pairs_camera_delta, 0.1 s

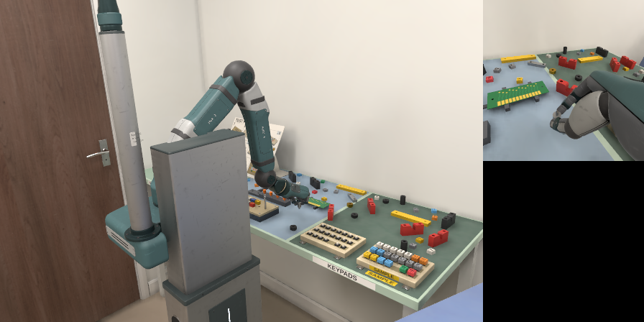R 224 162 1425, 14 60 79, 99 -6 -13, 2, tips 15 35 124, 16 60 125, 7 45 65. Base. Camera 1518, -6 -95 -30

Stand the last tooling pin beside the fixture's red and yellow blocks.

position x=+0 y=+0 z=-1 rotation rx=+5.6 ry=+3.7 rz=+2.1 grip=-2 thumb thumb_x=+0 thumb_y=+3 thumb_z=-1 index index_x=+1 index_y=-4 index_z=-1 middle middle_x=+0 middle_y=+0 middle_z=-1
